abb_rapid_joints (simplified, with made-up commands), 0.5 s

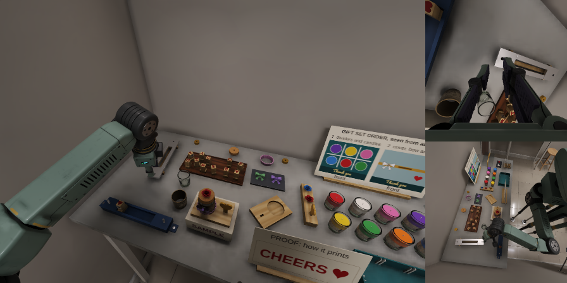R joints -106 90 73 119 98 96 -130, 558 363 94, 21 24 -95, 84 45 30, 24. Torso joints 619. Base. Camera 237 28 540, 74 26 -62, 33 -94 0
MoveAbsJ [-105.5,90.0,72.7,118.8,98.3,96.1,-130.4], v10, fine, tool0;
g_MoveTo 23.6;
Set_torso [618.6];
Set_base [0.0,0.0,0.0];

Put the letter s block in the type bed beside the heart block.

MoveAbsJ [-88.8,90.1,73.7,108.4,100.8,94.4,-158.0], v300, fine, tool0;
Set_base [-0.2,0.0,0.0];
